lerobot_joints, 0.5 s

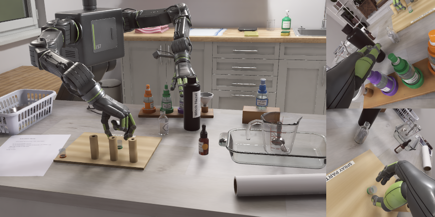R joints 82 53 -86 36 121 -66 -63, 593 -490 53, -1 0 -100, 79 62 -1, 33, tips 15 23 124, 24 71 125, 6 71 125, -10 40 66, -21 39 60. L joints 99 8 -117 74 87 -24 25, 583 -102 68, 11 -12 -99, -62 77 -16, 29, tips 56 -104 74, 27 -143 97, 5 -153 102, -17 -145 97, -40 -122 85. Torso joints 425. Base. Camera 1344 -1300 512, -55 77 -32, 82 57 -3
{"right_j1.pos": 82.5, "right_j2.pos": 53.0, "right_j3.pos": -86.2, "right_j4.pos": 36.5, "right_j5.pos": 121.5, "right_j6.pos": -65.7, "right_j7.pos": -63.4, "right_grip.pos": 34, "right_thumb_x.pos": 15.0, "right_thumb_y.pos": 22.9, "right_thumb_z.pos": 124.4, "right_index_x.pos": 23.8, "right_index_y.pos": 70.7, "right_index_z.pos": 125.5, "right_middle_x.pos": 6.3, "right_middle_y.pos": 70.8, "right_middle_z.pos": 125.0, "right_ring_x.pos": -10.0, "right_ring_y.pos": 40.5, "right_ring_z.pos": 65.8, "right_little_x.pos": -21.5, "right_little_y.pos": 38.7, "right_little_z.pos": 59.8, "left_j1.pos": 99.3, "left_j2.pos": 7.7, "left_j3.pos": -116.7, "left_j4.pos": 74.1, "left_j5.pos": 86.9, "left_j6.pos": -23.9, "left_j7.pos": 24.9, "left_grip.pos": 31, "left_thumb_x.pos": 55.5, "left_thumb_y.pos": -103.8, "left_thumb_z.pos": 74.1, "left_index_x.pos": 26.5, "left_index_y.pos": -143.2, "left_index_z.pos": 96.8, "left_middle_x.pos": 4.7, "left_middle_y.pos": -153.4, "left_middle_z.pos": 101.8, "left_ring_x.pos": -17.5, "left_ring_y.pos": -144.6, "left_ring_z.pos": 97.0, "left_little_x.pos": -40.1, "left_little_y.pos": -122.4, "left_little_z.pos": 85.2, "t1.pos": 425.2, "forward.pos": 0.0, "left.pos": 0.0, "turn_left.pos": 0.0}

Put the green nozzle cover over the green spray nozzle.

{"right_j1.pos": 79.4, "right_j2.pos": 52.2, "right_j3.pos": -85.0, "right_j4.pos": 35.5, "right_j5.pos": 122.1, "right_j6.pos": -64.0, "right_j7.pos": -65.0, "right_grip.pos": 34, "right_thumb_x.pos": 14.7, "right_thumb_y.pos": 22.2, "right_thumb_z.pos": 124.4, "right_index_x.pos": 23.8, "right_index_y.pos": 71.0, "right_index_z.pos": 125.6, "right_middle_x.pos": 6.6, "right_middle_y.pos": 71.5, "right_middle_z.pos": 125.1, "right_ring_x.pos": -10.0, "right_ring_y.pos": 40.4, "right_ring_z.pos": 65.4, "right_little_x.pos": -21.0, "right_little_y.pos": 39.1, "right_little_z.pos": 59.5, "left_j1.pos": 99.4, "left_j2.pos": 7.7, "left_j3.pos": -116.7, "left_j4.pos": 74.1, "left_j5.pos": 86.9, "left_j6.pos": -23.9, "left_j7.pos": 24.9, "left_grip.pos": 30, "left_thumb_x.pos": 56.2, "left_thumb_y.pos": -103.4, "left_thumb_z.pos": 74.0, "left_index_x.pos": 26.5, "left_index_y.pos": -143.2, "left_index_z.pos": 96.7, "left_middle_x.pos": 4.7, "left_middle_y.pos": -152.8, "left_middle_z.pos": 102.0, "left_ring_x.pos": -17.3, "left_ring_y.pos": -144.2, "left_ring_z.pos": 97.6, "left_little_x.pos": -40.1, "left_little_y.pos": -122.4, "left_little_z.pos": 85.2, "t1.pos": 425.2, "forward.pos": 0.1, "left.pos": 0.0, "turn_left.pos": 0.0}
